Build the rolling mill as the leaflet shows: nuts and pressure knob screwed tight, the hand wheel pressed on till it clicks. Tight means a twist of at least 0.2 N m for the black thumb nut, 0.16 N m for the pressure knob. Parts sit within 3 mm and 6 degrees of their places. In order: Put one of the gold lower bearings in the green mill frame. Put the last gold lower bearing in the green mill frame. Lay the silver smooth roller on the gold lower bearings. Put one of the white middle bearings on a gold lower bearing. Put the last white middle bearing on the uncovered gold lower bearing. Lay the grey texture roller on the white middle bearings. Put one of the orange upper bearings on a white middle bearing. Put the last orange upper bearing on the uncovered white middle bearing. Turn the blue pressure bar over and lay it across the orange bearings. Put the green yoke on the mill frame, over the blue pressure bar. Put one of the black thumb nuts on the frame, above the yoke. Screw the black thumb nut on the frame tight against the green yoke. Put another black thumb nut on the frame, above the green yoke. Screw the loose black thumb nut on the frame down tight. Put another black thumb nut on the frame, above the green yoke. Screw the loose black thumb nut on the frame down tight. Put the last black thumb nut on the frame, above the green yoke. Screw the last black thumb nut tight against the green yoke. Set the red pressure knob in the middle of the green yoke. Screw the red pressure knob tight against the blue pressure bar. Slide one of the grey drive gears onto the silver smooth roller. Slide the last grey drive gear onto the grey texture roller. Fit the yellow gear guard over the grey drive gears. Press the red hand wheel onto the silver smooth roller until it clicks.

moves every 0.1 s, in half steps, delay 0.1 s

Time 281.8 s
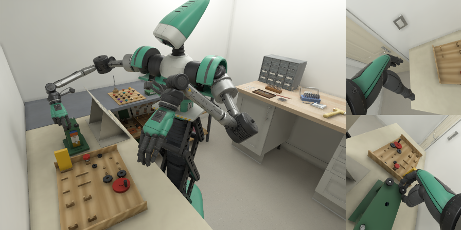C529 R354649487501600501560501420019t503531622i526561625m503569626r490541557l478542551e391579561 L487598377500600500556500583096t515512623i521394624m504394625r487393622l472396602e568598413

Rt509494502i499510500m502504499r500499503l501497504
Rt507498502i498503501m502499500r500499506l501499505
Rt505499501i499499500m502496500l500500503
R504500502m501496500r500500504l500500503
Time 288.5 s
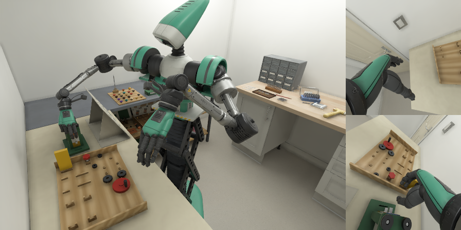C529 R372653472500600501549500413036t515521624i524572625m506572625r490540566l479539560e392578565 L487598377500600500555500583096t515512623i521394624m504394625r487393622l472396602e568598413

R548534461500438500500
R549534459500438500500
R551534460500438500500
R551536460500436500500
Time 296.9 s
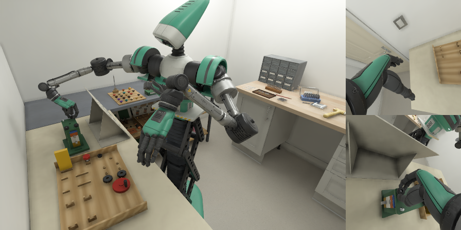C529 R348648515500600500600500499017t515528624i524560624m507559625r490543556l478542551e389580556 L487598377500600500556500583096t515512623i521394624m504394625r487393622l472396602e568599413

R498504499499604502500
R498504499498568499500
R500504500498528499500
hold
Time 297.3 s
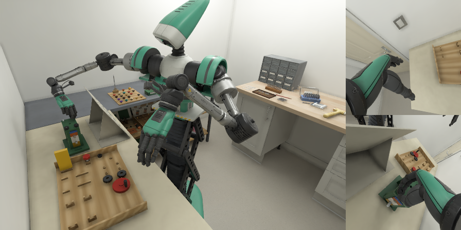C529 R348648515500600501579500439017t514528624i524560625m506560625r490543556l478542551e393576568 L487598377500600500556500583096t515512623i521394624m504394625r487393622l472396602e568599413

hold
R499504502500502500500t503521493i498492497m499491496
R498502504500498500500t501507498i499497499m500497499
R498502504502468501500t500499500i500501500m500501500
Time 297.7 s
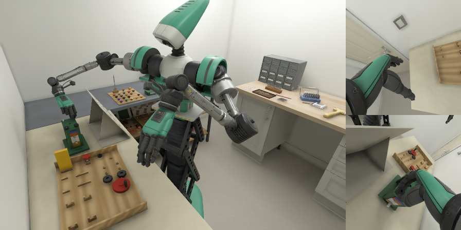C529 R348648515500600500577500436017t514528624i524560625m506560625r490543556l478542551e393575569 L487598377500600500556500583096t515512623i521394624m504394625r487393622l472396602e568599412

R496504503502436501500t500499500i500501500e483520449
R497504501500420500500t500498500i500501500m500501500
R497500501500416500500t500498500i500502500m500502500
R497500501503418499500t500495500i500505500m500507500r500499501l500499501
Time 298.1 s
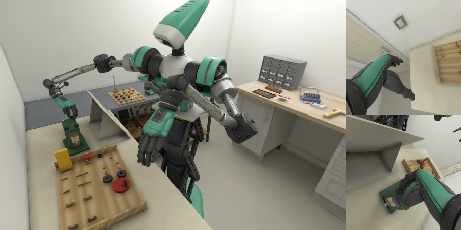C529 R348648515500600500595500469021t515526624i525563625m506562626r490543556l478542551e390578561 L487598377500600500555500583096t515512623i521394624m504394625r487393622l472396602e568599412

R499500502503424499500t500496500i499507499m500509499r500498504l500500503
R500500500502452501500t500499500i499507499m500508499r500499503l500499504
R500500500502482501500i499503500m500503500r500499507l501497504
Ri500500501m500499501l501498505
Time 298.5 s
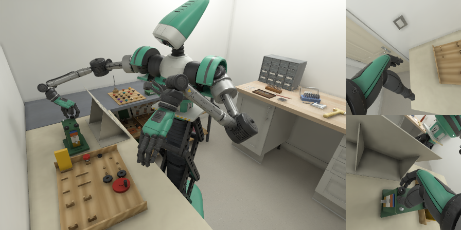C529 R347648516500600500598500519033t515523624i524570625m506571625r490541559l478541554e389581553 L487598377500600500556500583096t515512623i521394624m504394625r487393622l472396602e568599412

R500498500500500500500
Rm500499500r500500502
Rl500500501
R502500501r500500501
R508500506
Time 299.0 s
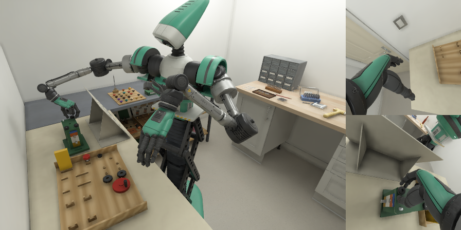C529 R347648516500600500598500520032t515524624i524570626m506570625r490540565l478539559e389581552 L487598377500600500556500583096t515512623i521394624m504394625r487393622l472396602e568599413

R516500512
R520498519500498500500
R519498520
R523500516t502505500
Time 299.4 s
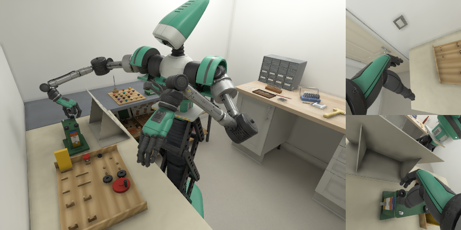C529 R350648518500600500598500521036t513519624i524570626m506570625r490540566l478539559e389580557 L487598377500600500555500583096t515512623i521394624m504394625r487393622l472396602e568599412

R529500510t502508500
R531498500t501511499
R532498489501500498500t498514499
R523498476t495514498
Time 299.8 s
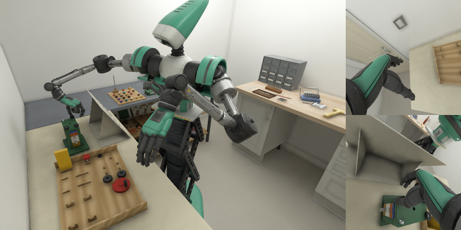C529 R354648520499600501598500521039t520517625i524570626m506570625r490540566l478539559e391578562 L487598377500600500556500583096t515512623i521394624m504394625r487393622l472396602e568599412

R510500469t492509498
R498500468t492503499
R487500476t495498500
R478500485t500494501
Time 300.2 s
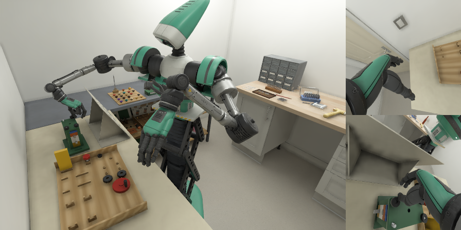C529 R357648515500600501598500521024t514532623i524570626m506570625r490540566l478539559e390579561 L487598377500600500555500583096t515512623i521394624m504394625r487393622l472396602e568599413

R474500494t502493501
R473500505t503492502e495498478
R476500513t504493501
R482500523t505494501
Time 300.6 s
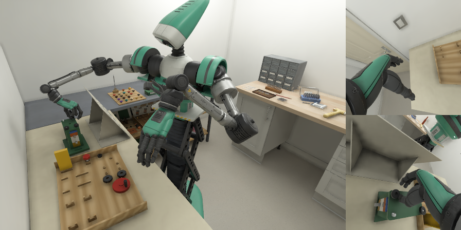C529 R352648513500600501598499521028t512527624i524570626m506570625r490540566l478539559e389580555 L487598377500600500555500583096t515512623i521394624m504394625r487393622l472396602e568599413

R491502527t506496501
R501500530
R514500527t505502500
R523500518t502504500
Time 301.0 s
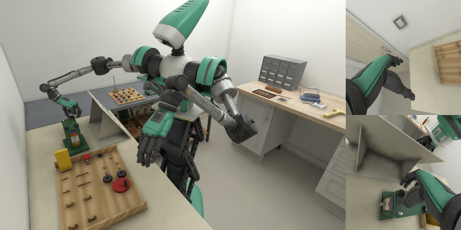C529 R350648518500600501598500521036t516519625i524570626m506570625r490540566l478539559e389579556 L487598377500600500556500583096t515512623i521394624m504394625r487393622l472396602e568598413

R528498507t501505499
R529498496t499506499
R527498486t497506499
R519500478t494506499
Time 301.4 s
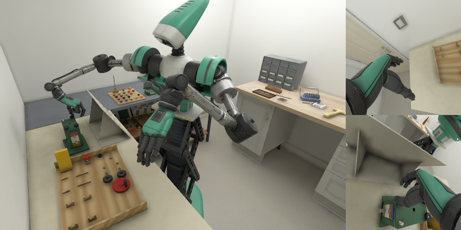C529 R355648520500600501598500521035t521520625i524570626m506570625r490540566l478539559e391577562 L487598377500600500556500583096t515512623i521394624m504394625r487393622l472396602e568598413

R510500471t491504499
R497500470t490500500
R485500471t491496500
R475502479t493493501
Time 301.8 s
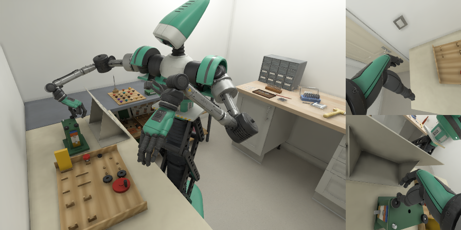C529 R357648516500600501598500520024t517531623i524570626m506570625r490540566l478539559e390578561 L487598377500600500556500583096t515512623i521394624m504394625r487393622l472396602e568598413

R469502490t496492501
R471500504t499494501
R478498514t502496501
R486498520t504500501
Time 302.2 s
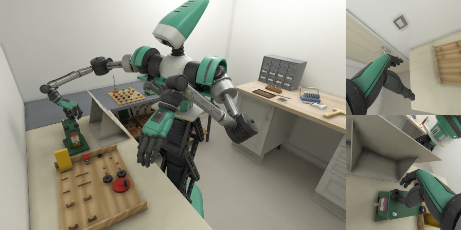C529 R352648513500600501598499521032t510523624i524570626m506570625r490540566l478539559e389580555 L487598377500600500555500583096t515512623i521394624m504394625r487393622l472396602e568598413

R494498522t505501500
R504500524t505503500
R513500524
R522500519t506507499
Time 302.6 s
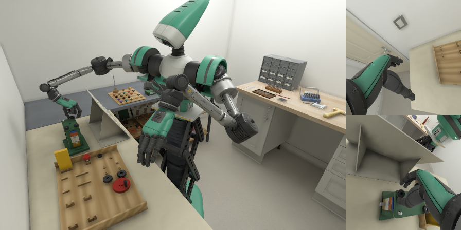C529 R350648517500600501598500521036t512519625i524570626m506570625r490540566l478539559e389579556 L487598377500600500555500583096t515512623i521394624m504394625r487393622l472396602e568598413

R530500512t504509499
R533498501t502512499
R530498488t498512498
R522498477t496510498
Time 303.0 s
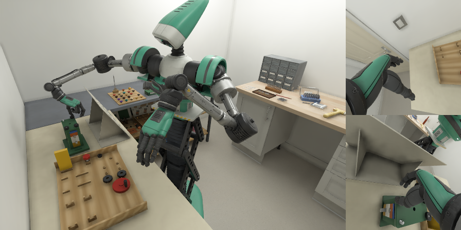C529 R354648520500600501598500520034t520521625i524570626m506570625r490540566l478539559e391578562 L487598377500600500556500583096t515512623i521394624m504394625r487393622l472396602e568598413

R511500472t494505499
R498500472t495500500
R486500478t497495501
R477500484t498492501
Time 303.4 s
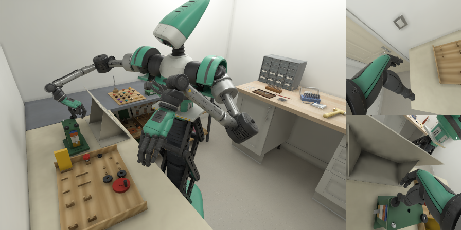C529 R357648516500600501598500521023t516532623i524570626m506570625r490540566l478539559e390578561 L487598377500600500555500583096t515512623i521394624m504394625r487393622l472396602e568598413

R472500493t499491502
R471500504t501489502
R474502512t503490502
R481502522t504492501
